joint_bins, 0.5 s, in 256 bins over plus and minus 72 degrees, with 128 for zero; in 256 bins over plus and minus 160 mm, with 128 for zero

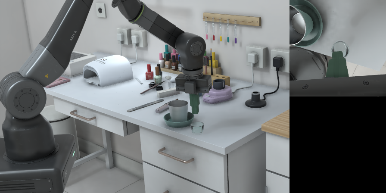R joints -29 49 80 3 49 139, 568 218 83, 2 6 -100, 93 -37 -1, 0. Torso joints 419. Camera 496 -1300 678, -6 94 -33, 100 3 -8

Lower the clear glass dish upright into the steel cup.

128 132 126 125 129 130 0 128
